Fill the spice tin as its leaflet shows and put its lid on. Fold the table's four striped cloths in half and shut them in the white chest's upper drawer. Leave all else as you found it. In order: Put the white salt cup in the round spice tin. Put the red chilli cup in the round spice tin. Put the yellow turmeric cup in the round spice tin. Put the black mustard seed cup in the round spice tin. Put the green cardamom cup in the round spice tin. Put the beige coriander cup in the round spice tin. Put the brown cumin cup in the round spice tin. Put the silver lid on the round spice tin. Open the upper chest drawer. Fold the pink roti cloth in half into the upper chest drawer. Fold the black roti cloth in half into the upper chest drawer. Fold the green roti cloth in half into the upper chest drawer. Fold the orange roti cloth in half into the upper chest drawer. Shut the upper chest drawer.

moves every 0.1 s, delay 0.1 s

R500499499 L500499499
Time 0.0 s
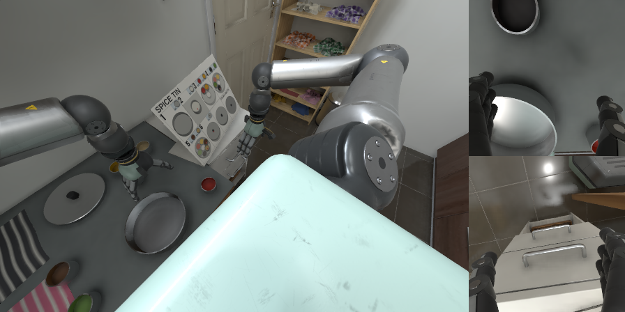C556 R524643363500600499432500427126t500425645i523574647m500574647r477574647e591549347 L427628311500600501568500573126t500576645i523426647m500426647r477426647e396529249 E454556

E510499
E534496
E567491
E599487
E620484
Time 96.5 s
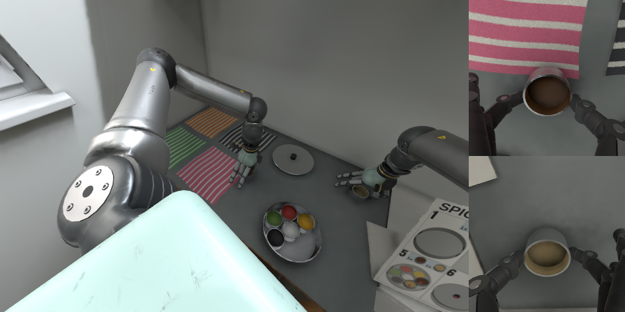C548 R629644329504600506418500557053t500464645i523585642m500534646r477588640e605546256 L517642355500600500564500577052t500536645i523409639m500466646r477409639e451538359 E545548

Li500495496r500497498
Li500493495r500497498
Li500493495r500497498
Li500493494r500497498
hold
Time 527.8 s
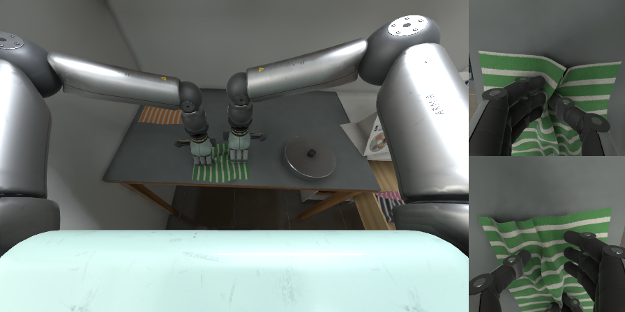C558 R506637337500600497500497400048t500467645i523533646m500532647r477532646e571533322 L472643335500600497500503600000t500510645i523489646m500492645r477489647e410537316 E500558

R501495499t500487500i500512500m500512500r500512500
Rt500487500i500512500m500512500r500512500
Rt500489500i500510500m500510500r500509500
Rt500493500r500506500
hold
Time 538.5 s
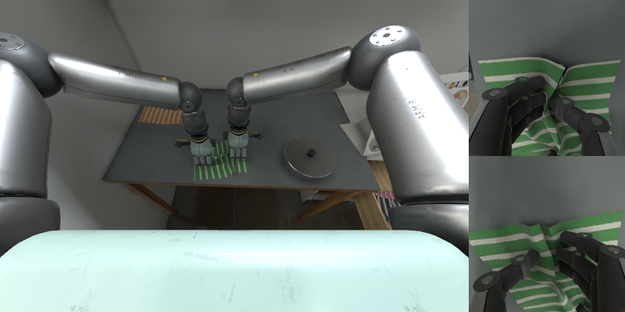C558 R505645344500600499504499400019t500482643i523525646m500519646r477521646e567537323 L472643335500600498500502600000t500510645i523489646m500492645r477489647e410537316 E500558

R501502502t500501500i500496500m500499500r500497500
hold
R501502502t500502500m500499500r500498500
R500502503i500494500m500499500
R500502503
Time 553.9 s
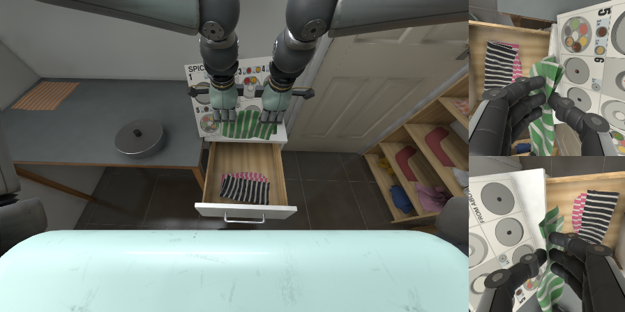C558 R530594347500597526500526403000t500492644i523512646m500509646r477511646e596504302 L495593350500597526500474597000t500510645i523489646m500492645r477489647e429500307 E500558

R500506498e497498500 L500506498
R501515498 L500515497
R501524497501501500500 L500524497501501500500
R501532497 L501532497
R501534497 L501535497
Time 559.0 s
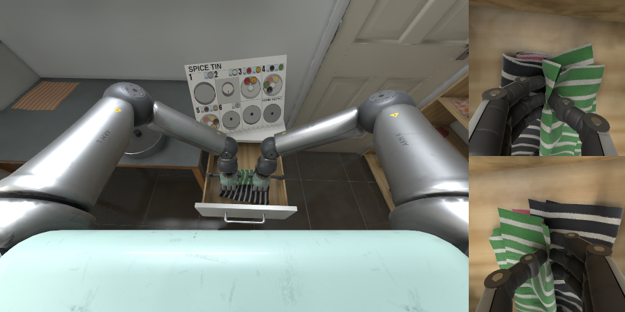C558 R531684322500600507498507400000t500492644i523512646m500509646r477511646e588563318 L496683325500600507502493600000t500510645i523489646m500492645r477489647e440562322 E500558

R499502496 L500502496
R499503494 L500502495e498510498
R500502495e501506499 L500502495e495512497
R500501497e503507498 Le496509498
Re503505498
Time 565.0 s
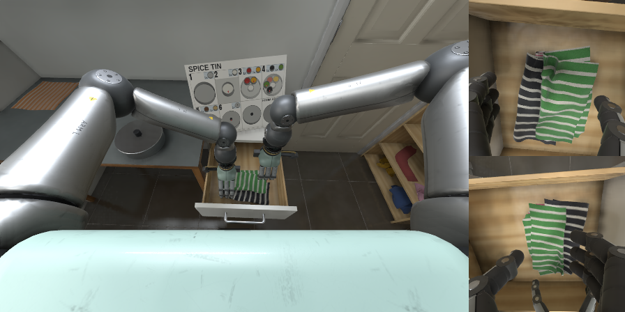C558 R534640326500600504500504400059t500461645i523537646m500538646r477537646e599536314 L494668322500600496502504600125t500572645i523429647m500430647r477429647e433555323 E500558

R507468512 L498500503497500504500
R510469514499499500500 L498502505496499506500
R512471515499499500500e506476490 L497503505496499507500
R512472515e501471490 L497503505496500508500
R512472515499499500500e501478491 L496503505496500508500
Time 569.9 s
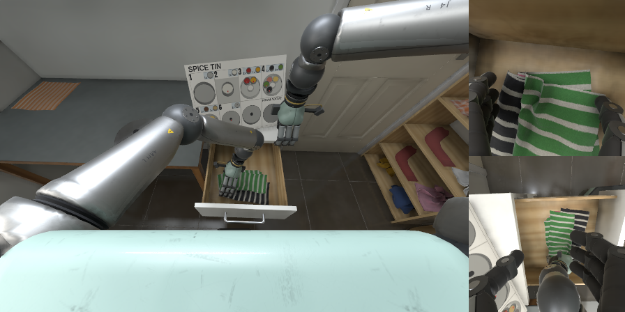C558 R544612342500600500501500400059t500461645i523537646m500538646r477537646e603513304 L490686328464591478494521598126t500573644i523429647m500430647r477429647e469572316 E500558

L494500497t500499501
L494500497
L494500498
L494501498
L494501498t500497502
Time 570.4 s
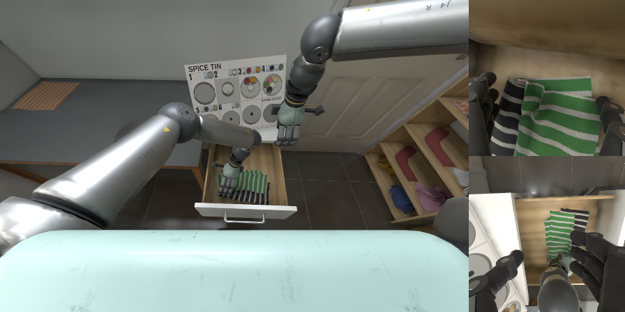C558 R544611342500600500501500400059t500461645i523537646m500538646r477537646e603513304 L488686328464591478494521597126t500574644i523429647m500430647r477429647e466571317 E500558

L494501498
L493500498
L493501498
L494501498t500496501
L494501497
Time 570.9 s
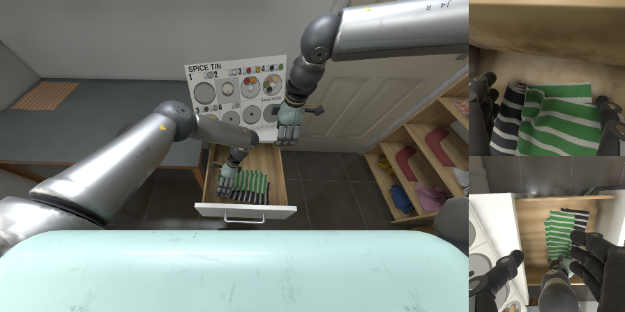C558 R544611342500600500501500400059t500461645i523537646m500538646r477537646e603513304 L486686328464591478494521598126t500573645i523429647m500430647r477429647e464571318 E500558

L493501497
L493501498
L494501498
hold
hold
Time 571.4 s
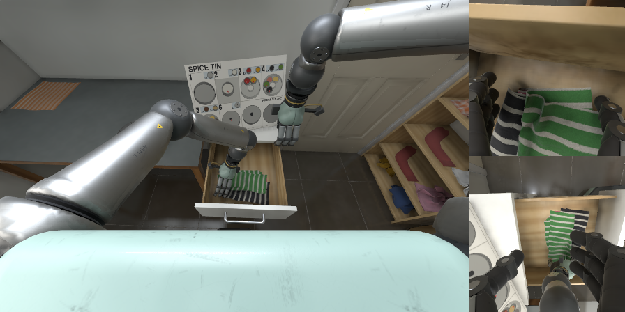C558 R544611342500600500501500400059t500461645i523537646m500538646r477537646e603513304 L484686327464591478494521598125t500572645i523429647m500430647r477429647e462570319 E500558

L497501498
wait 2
L497499499
L498497499
L499494499
L501491499t500500499
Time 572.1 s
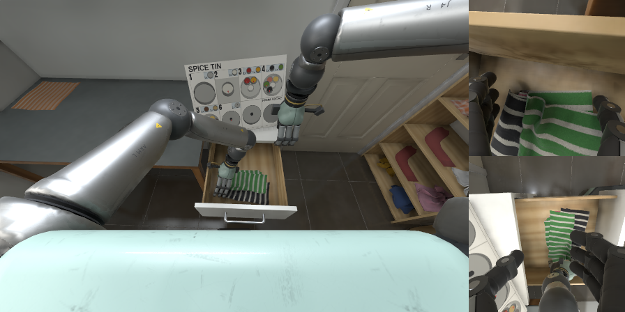C558 R544611342500600500501500400059t500461645i523537646m500538646r477537646e603513304 L484685327464590477493522597123t500570646i523429647m500430647r477429647e462570319 E500558

L504492498t500502500
L508495498t500502500
L511498499t500502500
L511499499
L511500499
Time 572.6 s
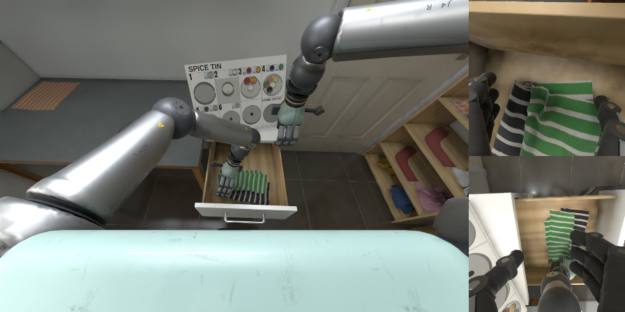C558 R544611342500600500501500400059t500461645i523537646m500538646r477537646e603513304 L488683327464590477493522597125t500572645i523429647m500430647r477429647e465569318 E500558

L510500498
L507502498
L504504499
L501506500
L500506500
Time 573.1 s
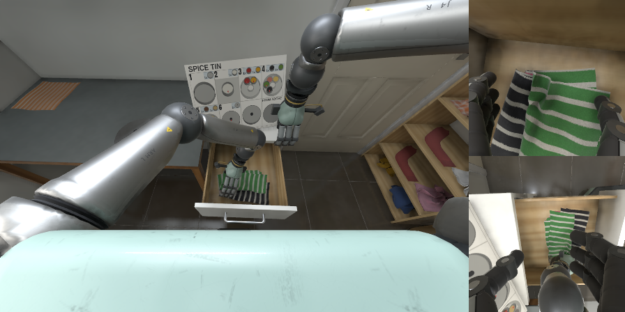C558 R544611342500600500501500400059t500461645i523537646m500538646r477537646e603513304 L492685327464590477493522597125t500572645i523429647m500430647r477429647e470571316 E500558

L499505499
hold
L499502499
hold
Lt500500499
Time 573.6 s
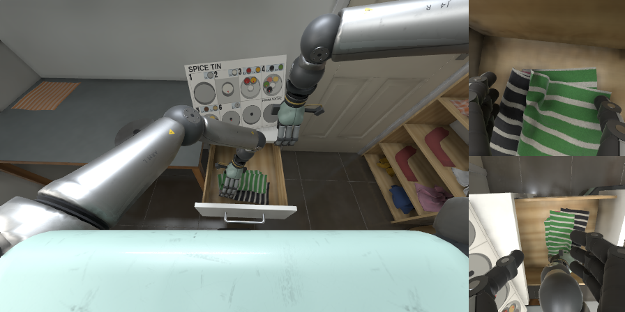C558 R544611342500600500501500400059t500461645i523537646m500538646r477537646e603513304 L492686327464590478493521598125t500572646i523429647m500430647r477429647e470572316 E500558

hold
hold
L498501498
L497501498
L496500498t500501500
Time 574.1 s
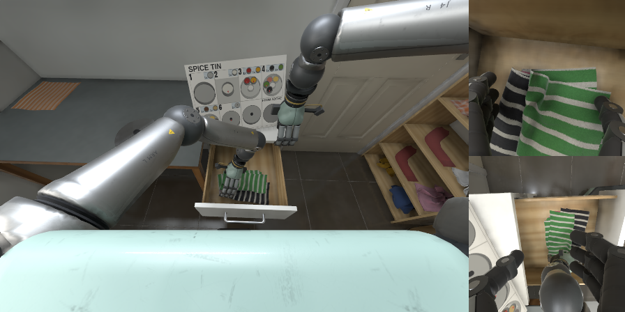C558 R544612342500600500501500400059t500461645i523537646m500538646r477537646e603513304 L492686327464591478493521598125t500572644i523429647m500430647r477429647e470572316 E500558

L495500498
L494500498
L494501498
L494501498t500499501
L493500498
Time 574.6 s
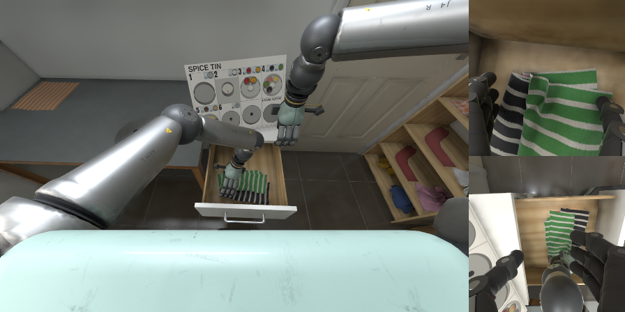C558 R544611342500600500501500400059t500461645i523537646m500538646r477537646e603513304 L490686326464591478494521598126t500574644i523429647m500430647r477429647e468572317 E500558

L493500498t500498501
L495501498t500497501
L495501498
Lt500497501
Lt500497501
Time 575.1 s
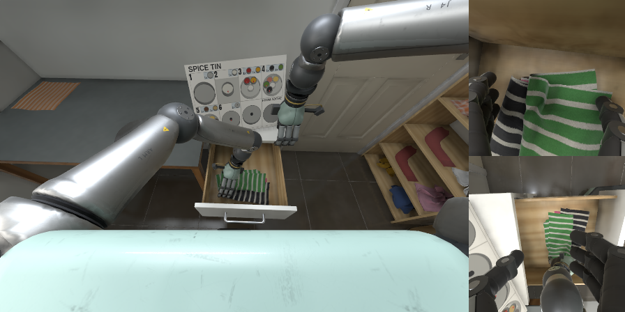C558 R544611342500600500501500400059t500461645i523537646m500538646r477537646e603513304 L489686326464591478494521598126t500574645i523429647m500430647r477429647e466571317 E500558

Lt500497501
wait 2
L497499498t500496502
L497497498
L498495498t500497501
L500494500t500499500
L500496502t500502499
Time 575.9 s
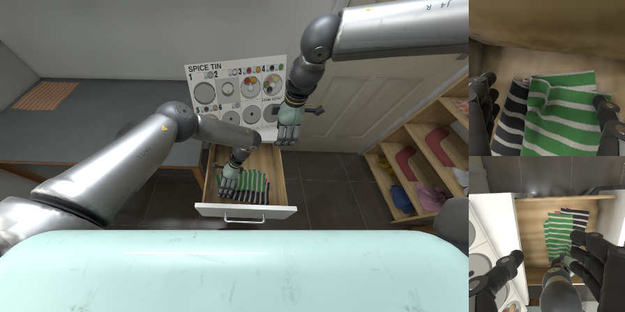C558 R544611342500600500501500400059t500461645i523537646m500538646r477537646e603513304 L488685326464590477493522597123t500570646i523429647m500430647r477429647e466570317 E500558

L500499503
L499502501
L499504500
L499503499
L499502499
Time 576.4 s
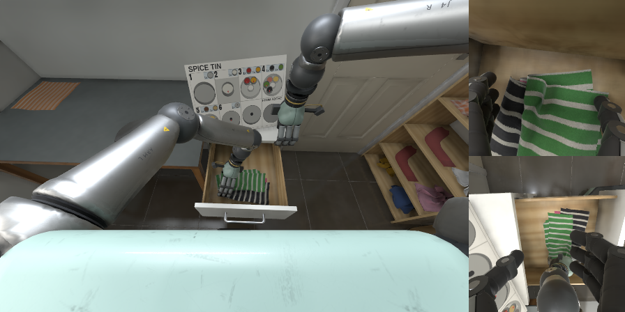C558 R544611342500600500501500400059t500461645i523537646m500538646r477537646e603513304 L488686327464590477493522597125t500572645i523429647m500430647r477429647e467572317 E500558

hold
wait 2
L498501499
hold
L496501499t500501500
L495501498
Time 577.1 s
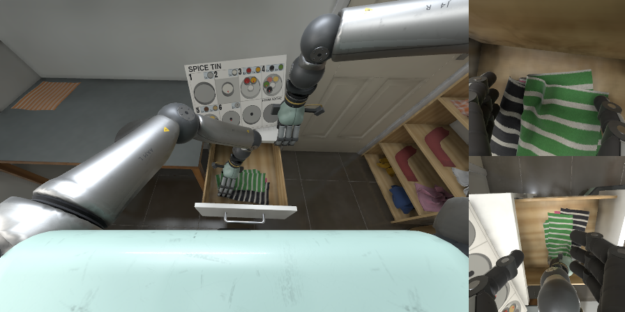C558 R544611342500600500501500400059t500461645i523537646m500538646r477537646e603513304 L488686327464591478493521597125t500572645i523429647m500430647r477429647e466571317 E500558

L494501498
L494500499t500501500
L495500499
L495500498
L495500498t500499500
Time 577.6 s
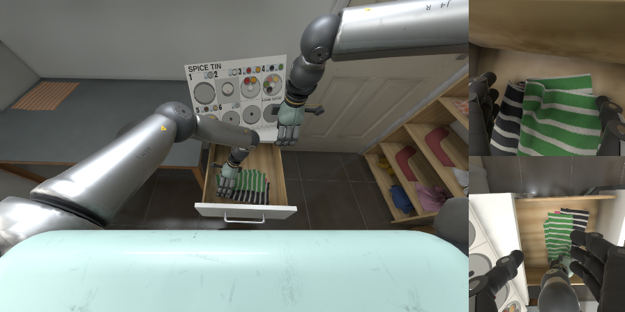C558 R544611342500600500501500400059t500461645i523537646m500538646r477537646e603513304 L486686327464591478494522597126t500574645i523429647m500430647r477429647e464571318 E500558

L495500499t500498500
L496500499
Lt500498500
L497500498
Lt500497501
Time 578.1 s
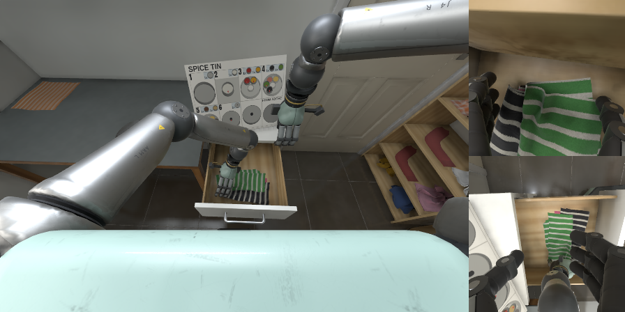C558 R544611342500600500501500400059t500461645i523537646m500538646r477537646e603513304 L485686327464590477494522597126t500574644i523429647m500430647r477429647e463571318 E500558

hold
L499500499
Lt500496501i500501500r500501500
L499499499t500493501i500505500m500504500r500504500
L499497499t500490501i500508500m500507500r500508500
L499492499t500489500i500510499m500510499r500510499
L499486499t500491499i500511499m500510499r500510499
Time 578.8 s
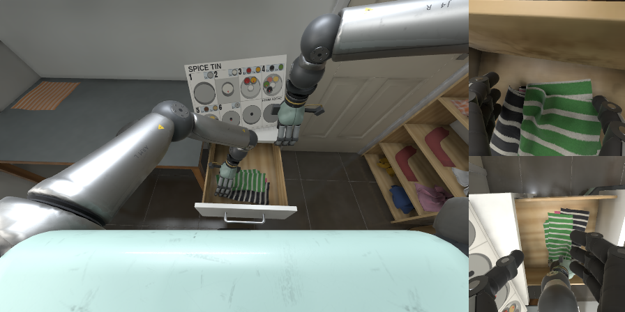C558 R544611342500600500501500400059t500461645i523537646m500538646r477537646e603513304 L485684327464590477493522597110t500564645i523437647m500437647r477437647e463570318 E500558

L500483499t500493500i500511500m500510500r500510500
L500482499t500494500i500511500m500510500r500510500e498485503
L500482499t500494500i500506500m500505500r500505500
L499481499t500493500i500505500m500504500r500505500
L499477499502500497500t500493500m500504500r500504500
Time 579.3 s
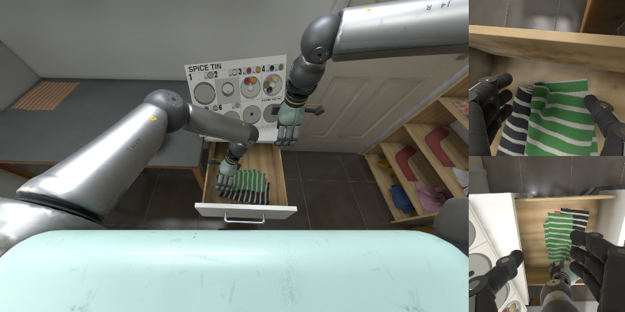C558 R544612342500600500501500400059t500461645i523537646m500538646r477537646e603513304 L485675327464590477493522597089t500555645i523450646m500448647r477448647e460562320 E500558

L499471500504501495500t500496500i500506500m500505500r500505500e480471507
L499465499505501492500t500502500i500501500m500501500r500501500e474462508
Re499501501 L499463498506501490500t500500499m500501500r500501500e468462504
L499460499506501490500t500498500i500499500r500501500
L499460500506501490500t500486500i500507500m500507500r500508500
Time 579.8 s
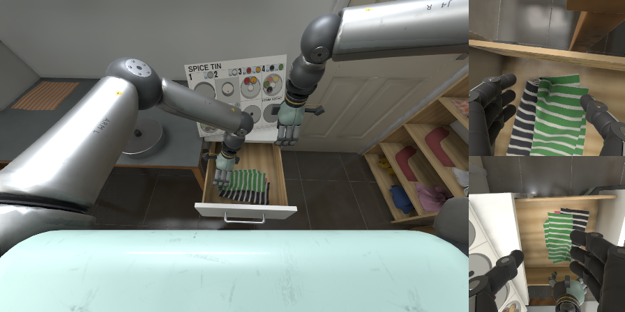C558 R544611341500600500501500400059t500461645i523537646m500538646r477537646e603513304 L485659327476596486497514599084t500553645i523453646m500452647r477452647e444543323 E500558

L498463504505500491500t500498500i500499500m500501500r500501500
L496464508503500492500t500499500i500499500r500499500
L493463512501500494500
L491463515500499496500
L492465516500499496500i500499500
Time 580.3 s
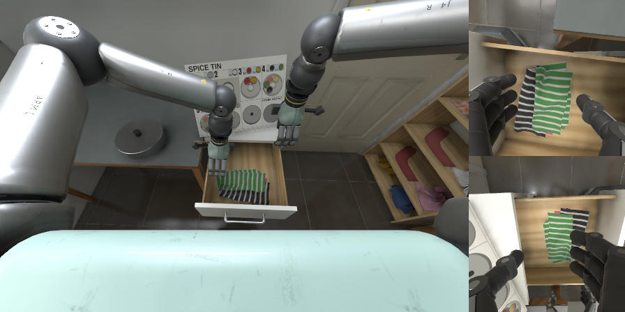C558 R545611342500600500501500400059t500461645i523537646m500538646r477537646e603513304 L484638332490599493499507600078t500548645i523453646m500453647r477453647e428530320 E500558

L492465517500499496500
L492466517500500496500e486480491
L491466517500500496500
L492468515500499497500
L493470513500499497500e494483492
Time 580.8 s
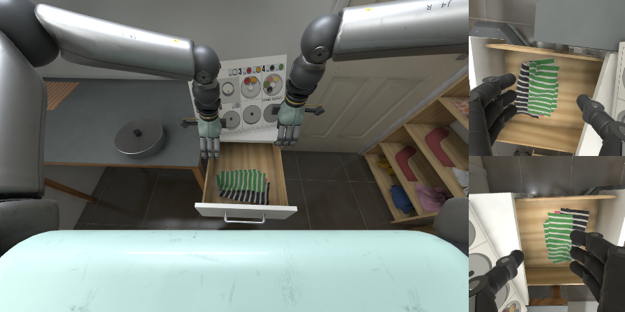C558 R545611342500600500501500400059t500461645i523537646m500538646r477537646e603513304 L480620341498600493499507600078t500549645i523453646m500453647r477453647e419520315 E500558

L496480508e499483493
L497490504e501487495
L499497501
hold
hold
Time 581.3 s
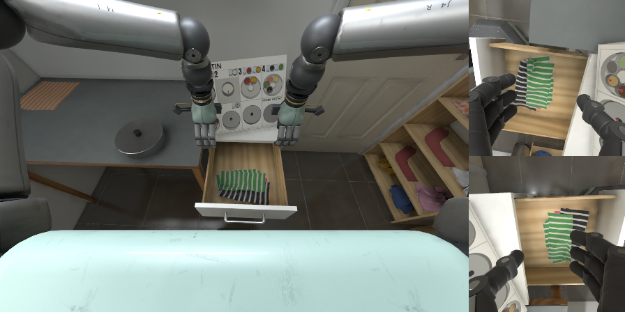C558 R545611342500600500501500400059t500461645i523537646m500538646r477537646e603513304 L478613345500600493499507600078t500549645i523453646m500453647r477453647e419514312 E500558

hold
B500502500
B501507500
B502515500
L497500499500500499500 B503524500
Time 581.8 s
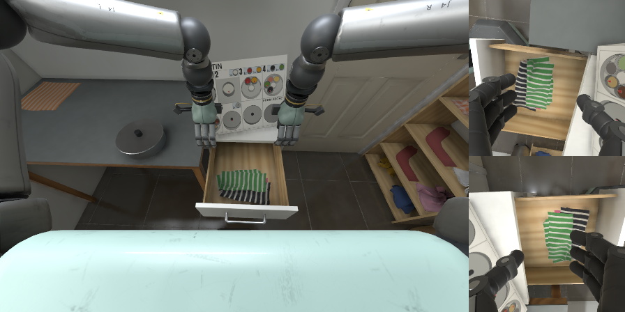C558 R544612342500600500501500400059t500461645i523537646m500538646r477537646e603513304 L478613345499600493499507600078t500549645i523453646m500453647r477453647e419514313 E500558

B504532501
B505540501
B506545501
B507551501
B507556501
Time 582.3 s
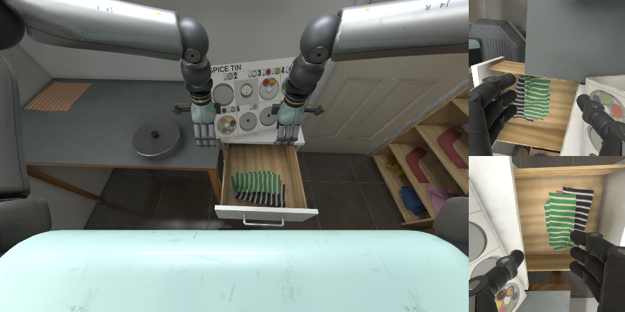C558 R544611342500600500501500400059t500461645i523537646m500538646r477537646e603513304 L478613344500600493499507600078t500549645i523453646m500453647r477453647e418515313 E500558

B507560501
B508564501
B509569501
B509570501
B509571502
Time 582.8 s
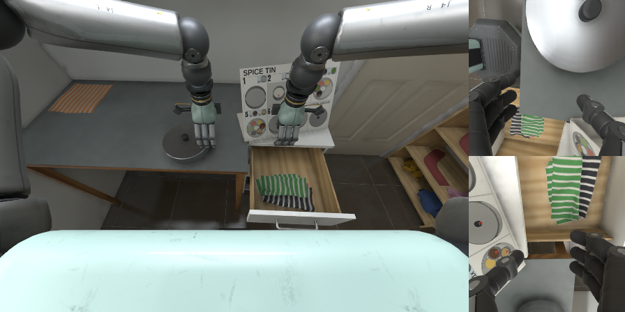C558 R545611342500600500501500400059t500461645i523537646m500538646r477537646e607513303 L478613344500600493499507600078t500549645i523453646m500453647r477453647e423515312 E500558

L499499499 B509570502
B509570501
B509568501
B508565501
B508561501
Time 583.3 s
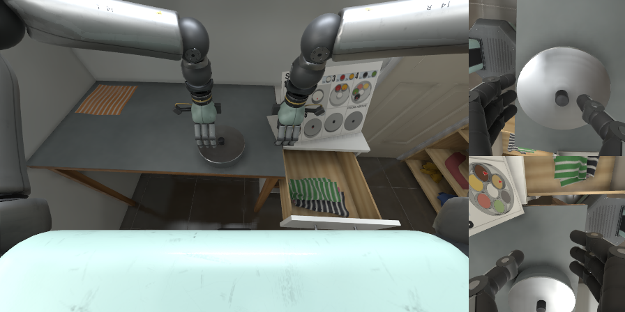C558 R545611341500600500501500400059t500461645i523537646m500538646r477537646e604513304 L478613344500600493499507600078t500549645i523453646m500453647r477453647e419515312 E500558

B507556501
B507550501
B506544501
B505538501
B503530501
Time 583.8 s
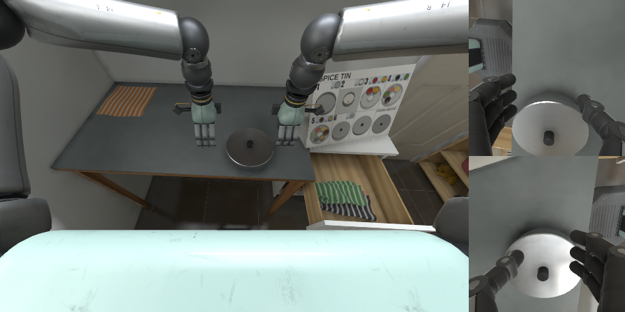C558 R545611341500600500501500400059t500461645i523537646m500538646r477537646e606513303 L478613344500600493499507600078t500549645i523453646m500453647r477453647e421515312 E500558

B503523500
B502515500
hold
B503505500
B511511500
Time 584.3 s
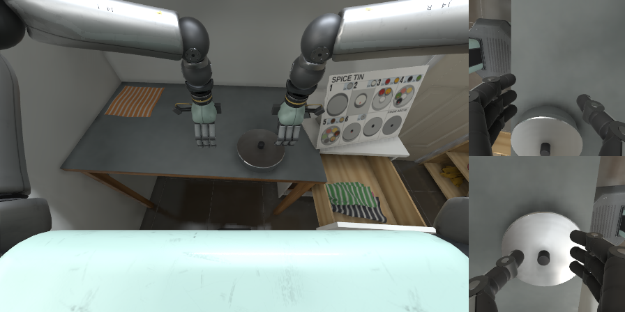C558 R544611342500600500501500400059t500461645i523537646m500538646r477537646e603513304 L478612345500600493499507600078t500549645i523453646m500453647r477453647e418515313 E500558

B520520500
B528529500
B535537500
B539542500
B543545500
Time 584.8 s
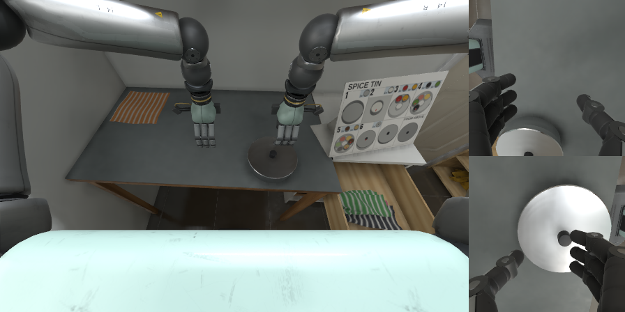C558 R544612342500600500501500400059t500461645i523537646m500538646r477537646e603513304 L478613345500600493499507600078t500549645i523453646m500453647r477453647e419515313 E500558

B543546500
B542544500
B540542500
B534536500
B528530501
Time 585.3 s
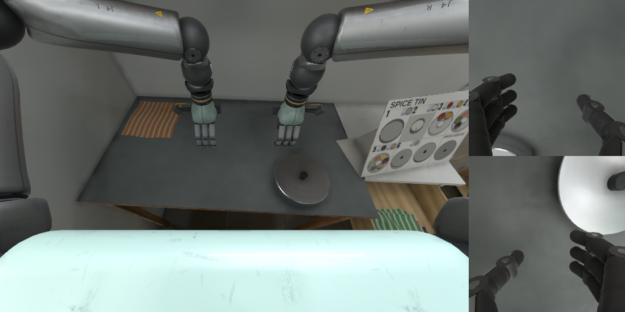C558 R545612341500600500501500400059t500461645i523537646m500538646r477537646e606513301 L478613344500600492499508600078t500549645i523453646m500453647r477453647e421514310 E500558

B521523501
B513514500
hold
hold
L500499498 B500500500
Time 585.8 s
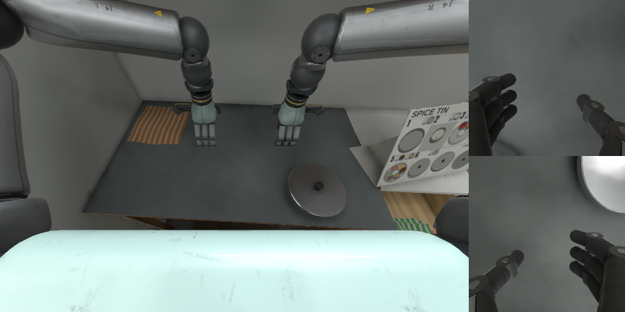C558 R545611341500600500501500400059t500461645i523537646m500538646r477537646e604513303 L478613344500600493499507600078t500549645i523453646m500453647r477453647e419514312 E500558

L494501502
L483506507
L475508510
L470508511
L467509511500500500500
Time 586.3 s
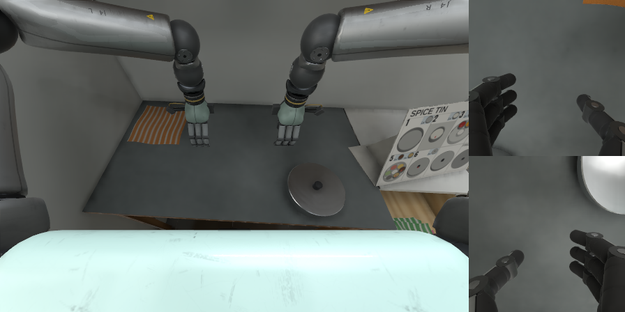C558 R545611341500600500501500400059t500461645i523537646m500538646r477537646e604513304 L467616349500600492499508600078t500549645i523453646m500453647r477453647e413516311 E500558

L465510512
L465510513
L466510513
L465510513500500500500e491506498
L466510513e493504498
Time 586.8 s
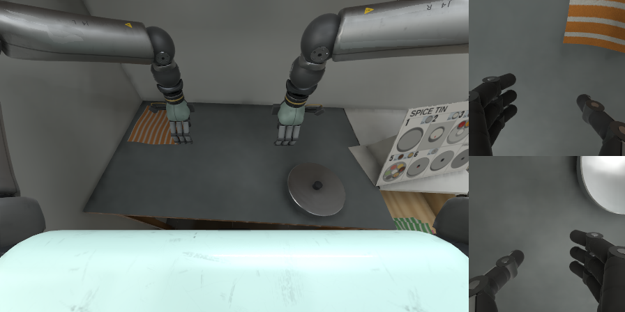C558 R545611342500600500501500400059t500461645i523537646m500538646r477537646e604513304 L450622356500600492499508600078t500549645i523453646m500453647r477453647e405520309 E500558

L467509512500500500500
L467510512
L467510513e492518502
L467513514499500500500
L471516513
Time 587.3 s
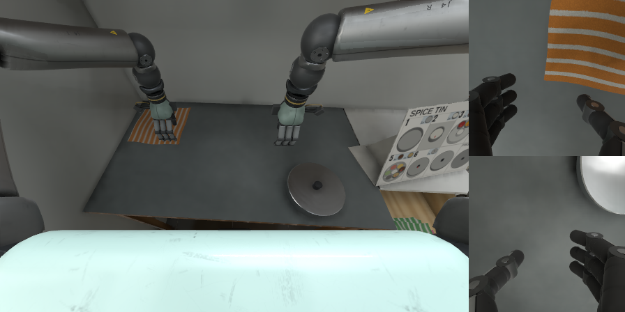C558 R545611342500600500501500400059t500461645i523537646m500538646r477537646e604513304 L431628363501600491499509600078t500549645i523453646m500453647r477453647e400526308 E500558

L475516513
L480515512500500501500e505519508
L488510508e505517507
L495505503500500500500
L498501500
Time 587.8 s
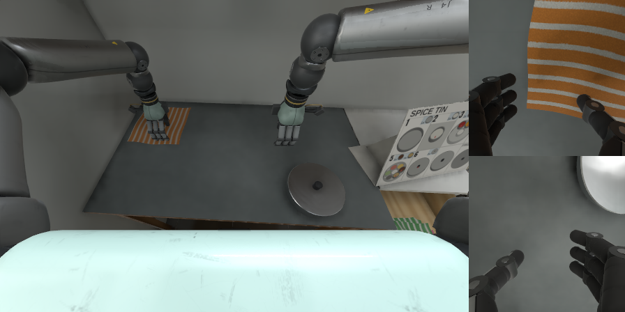C558 R545611341500600500501500400059t500461645i523537646m500538646r477537646e604513303 L422635369500599490499510599078t500549645i523453646m500453647r477453647e401533310 E500558

hold
hold
hold
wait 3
L502498499
hold
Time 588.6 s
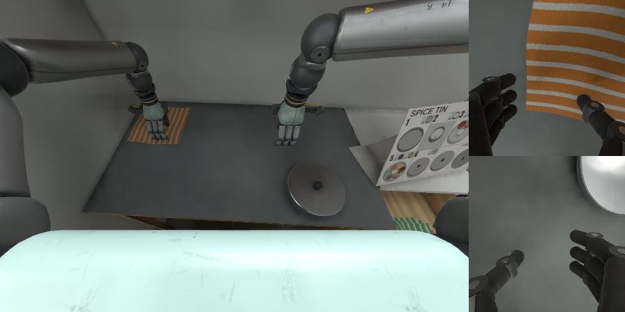C558 R545611341500600500501500400059t500461645i523537646m500538646r477537646e604513304 L422635369500599490499510599078t500549645i523453646m500453647r477453647e401533311 E500558

hold
hold
L500500499
L500502499
L501504499
L502506499
